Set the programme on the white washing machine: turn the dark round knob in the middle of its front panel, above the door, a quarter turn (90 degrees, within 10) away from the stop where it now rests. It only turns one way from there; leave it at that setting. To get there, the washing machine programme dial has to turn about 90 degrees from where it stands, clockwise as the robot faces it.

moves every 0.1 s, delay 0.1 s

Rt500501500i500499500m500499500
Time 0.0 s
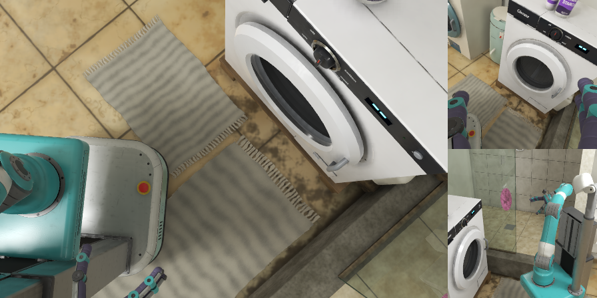C584 R465663225536548580593471475106t500437622i510562623m490562623e407641234

R504504505501500500500t500502500
R510509512503500500500t500511504i500492503m500492503
R518516522506501500500t500504500i500496500m500496500
R525522530508503501500t500504499i500496499m500496499
R529525535508504501500t500507498i500492499m500492499
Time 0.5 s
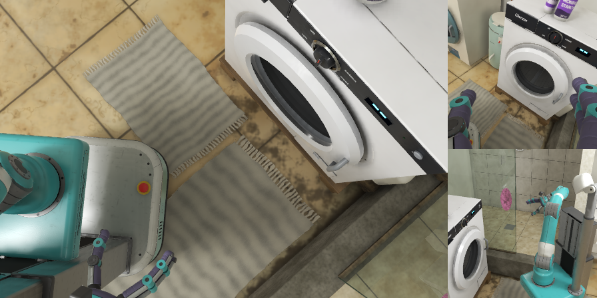C584 R472669234537542583592474472099t500443623i510556624m490556624e408640237

R531526537508505500500t500505500i500499500m500499500
R531526537508506499500t500512502i500491502m500491502
R531526538508507499500t500502499i500495499m500495499
R531525538507507500500t500506499i500491499m500491499
R532524537507508500500t500505498i500493498m500493498
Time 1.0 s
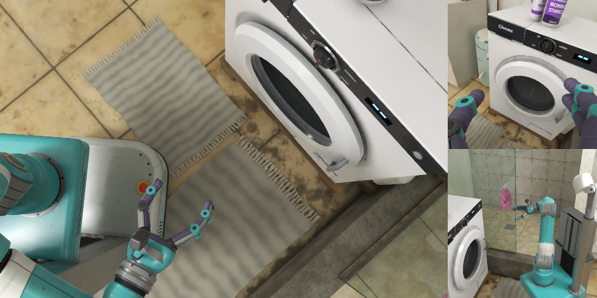C584 R488682254545530584589479459080t500453623i510547624m490547624e413641241

R532523537508508500500t500507499i500490499m500490499
R532523537508508499500t500506500i500490500m500490500
R533522538507508499500t500506500i500489500m500489500
R533521538507508499500t500507500i500494500m500494500
R534521538507507500500t500507500i500495500m500495500
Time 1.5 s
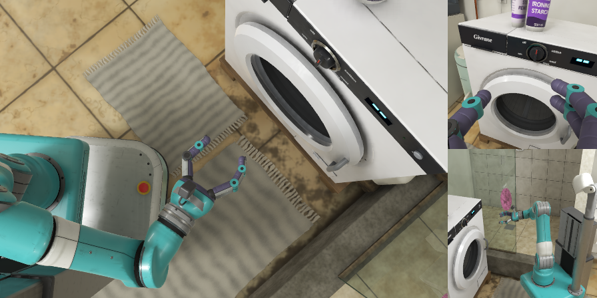C584 R504693271556519581583484447059t500461622i510534623m490534623e421643244

R535520538507508500500t500507500i500494500m500494500
R535519538507508499500t500509500i500489500m500489500
R534519538507508499500t500512500i500494500m500494500
R535518538508508499500t500512500i500489500m500489500
R536517539508508499500t500508500i500495500m500495500
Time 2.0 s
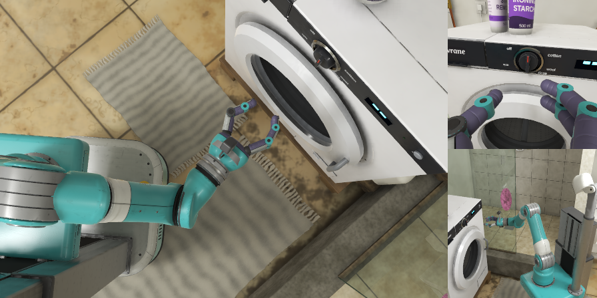C584 R522703291566509575575492435036t500474622i510525623m490525623e436650251

R534515536507508499500t500506500i500495500m500495500
R530512531506507499500t500505499i500496499m500496499
R523509524504506499500t500510497i500492498m500492498
R517506518503504500500t500501500i500499500m500499500
R511503511502503500500t500504499i500497500m500497500
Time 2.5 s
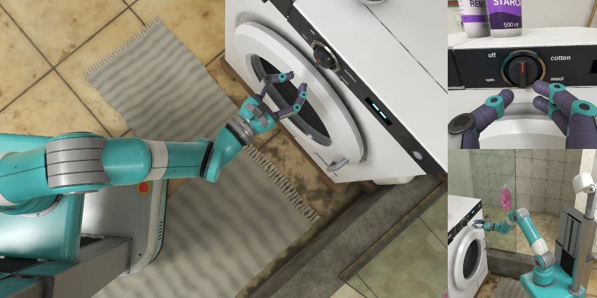C584 R538710308574501567567500426015t500486621i510515622m490515622e449663263

Rt500496501i500501501m500501501
Rt500497501
hold
Ri500501500m500501500
R505500505
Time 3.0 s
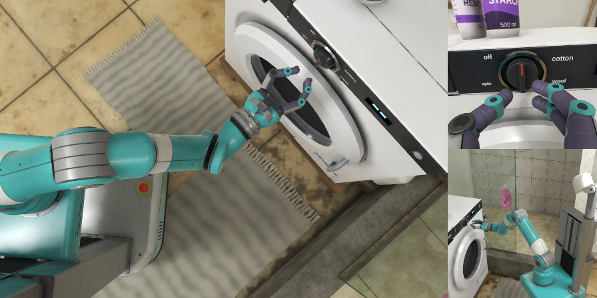C584 R539710309575500566566500425019t500483622i510516623m490516623e450664264

R512501511
R516502514500500499500
R515501513t500501500
R512500510t500505500i500495500m500495500
R508500507
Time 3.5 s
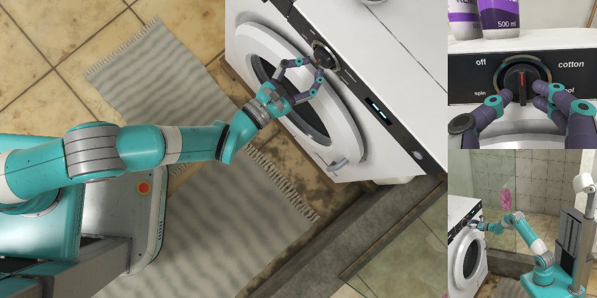C584 R546710315575500566566500425018t500484622i510516623m490516623e453669268

R504500504t500505500
Rt500505500i500495500m500495500
Rt500505500i500495500m500495500
Rt500505500i500495500m500495500
R500500500500499500500t500501500i500499500m500499500
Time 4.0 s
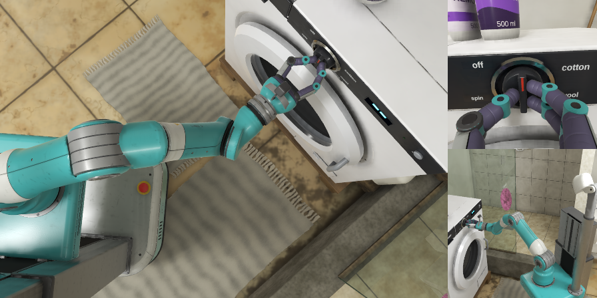C584 R547710316575500566566499425006t500490623i510510624m490510624e454670268

Rt500512494i500491496m500491496
Rt500522486i500482491m500482491
Rt500528480i500477487m500477487
R500500500507500506500t500527481
R500500499517500514500
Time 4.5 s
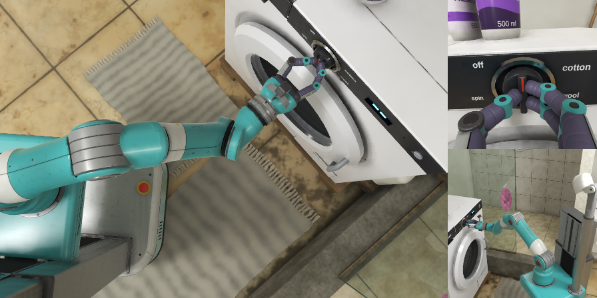C584 R547711316575500566566504425002t500493621i510508622m490509623e454670268

R500500499527500523500t500526482m500477487
R500500500536500531500i500480489m500476487
R500500500541500536500
R500500500542499537500
R499500500542499537500
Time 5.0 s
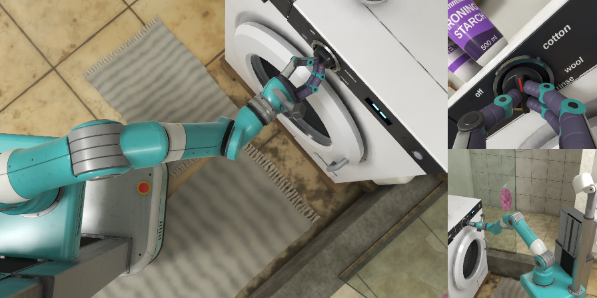C584 R547710316575500566543576452002t500493621i510507622m490510623e454670268

R499500500542500537500
R499500500539500533500
R499500500533500528500
R499500500522500519500
R499500500510500509500
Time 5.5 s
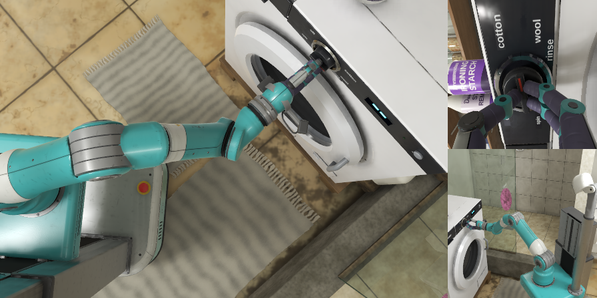C584 R547711316575500566495600506002t500493621i510507622m490510623e454670268

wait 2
Rt500520489i500486493m500482491
R497499499t500506497i500496498m500494498
R492499495t500499500i500501500m500501500
R486499489t500498500i500502500m500502500
R476497480t500497500i500503500m500503500
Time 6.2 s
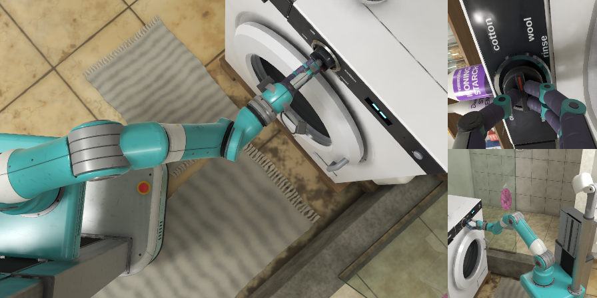C584 R546711315575500566490599511004t500491622i510508623m490511623e453669268

R472496476t500489500i500511500m500510500
R474495479t500481501i500518501m500517500
R481495484t500477501i500523501m500521500
R490498492t500482500
hold
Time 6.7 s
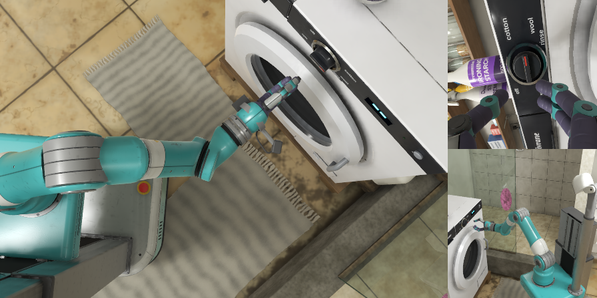C584 R534709305575500566491599511035t500475623i510524623m490525623e447660262

R500500500
hold
hold
hold
hold
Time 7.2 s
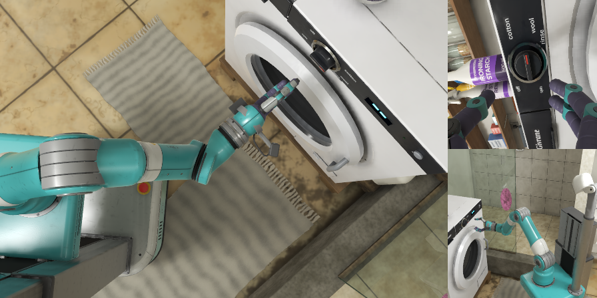C584 R533708304575500566491599511056t500464622i510534623m490535623e447660262

hold
hold
hold
hold
hold
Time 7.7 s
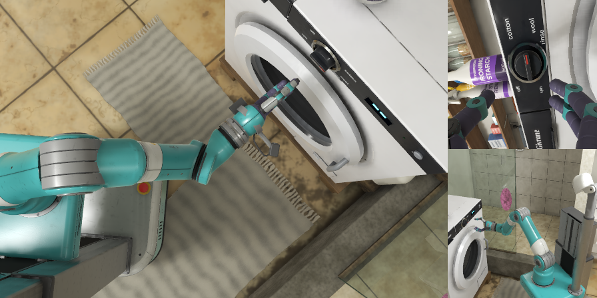C584 R533708304575500566491599511056t500464622i510534623m490535623e447660262

done
